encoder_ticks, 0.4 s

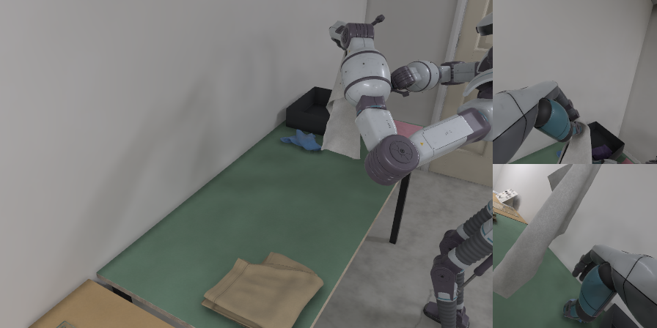R joints 71 54 -62 137 28 -57 50, 596 -42 1063, 34 23 -91, 75 51 42, 61, tips 22 16 153, 30 97 154, 6 98 154. L joints 92 66 -39 122 98 -52 50, 599 145 1424, 4 -75 -66, -91 25 -34, 0, tips 22 -49 153, 30 -65 155, 6 -62 153. Torso joints 502. Base. Camera 35 1725 1905, 47 -71 -52, -84 -54 -2
2861,2666,1344,3604,2371,1405,2613,61,22,16,153,30,97,154,6,98,154,3097,2801,1602,3438,3161,1457,2615,0,22,-49,153,30,-65,155,6,-62,153,502,0,0,2048

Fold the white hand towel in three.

2861,2666,1344,3604,2372,1405,2613,61,21,18,153,30,98,154,6,99,154,3097,2801,1602,3438,3161,1457,2615,0,26,-84,136,28,-38,143,7,-54,149,502,0,0,2048
